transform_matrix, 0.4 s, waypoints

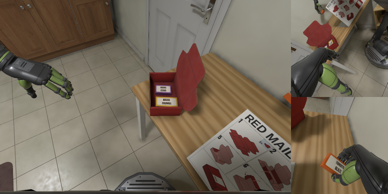R 373 -545 1014, -23 28 -93, 97 1 -23, 41, tips 15 17 125, 21 74 125, 4 71 126, -13 71 121, -28 90 109. L 380 321 1035, -1 -1 -100, 1 100 -1, 96, tips 16 13 123, 21 -106 124, 4 -106 126, -13 -107 122, -27 -101 104. Base. Head 0 54. Camera 95 -1 1419, 59 0 -81, 0 -100 0
right matrix: 0.057 0.973 -0.226 0.373 0.961 0.008 0.275 -0.545 0.270 -0.233 -0.934 1.014; gripper: 0.041; thumb: 0.015 0.017 0.125; index: 0.021 0.074 0.125; middle: 0.004 0.071 0.126; ring: -0.013 0.071 0.121; little: -0.028 0.090 0.109
left matrix: -1.000 0.007 -0.012 0.380 0.007 1.000 -0.014 0.321 0.012 -0.014 -1.000 1.035; gripper: 0.096; thumb: 0.016 0.013 0.123; index: 0.021 -0.106 0.124; middle: 0.004 -0.106 0.126; ring: -0.013 -0.107 0.122; little: -0.027 -0.101 0.104
base: 0.000 0.000 0.000
head: 0.000 0.944

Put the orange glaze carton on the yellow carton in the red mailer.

right matrix: -0.054 0.967 -0.250 0.423 0.964 0.115 0.240 -0.417 0.261 -0.228 -0.938 1.065; gripper: 0.026; thumb: 0.014 0.028 0.123; index: 0.021 0.073 0.125; middle: 0.005 0.063 0.124; ring: -0.013 0.070 0.121
left matrix: -1.000 0.007 -0.012 0.380 0.007 1.000 -0.015 0.321 0.012 -0.015 -1.000 1.035; thumb: 0.015 0.012 0.124; index: 0.021 -0.105 0.124; middle: 0.004 -0.107 0.126; ring: -0.013 -0.107 0.121; little: -0.028 -0.105 0.102
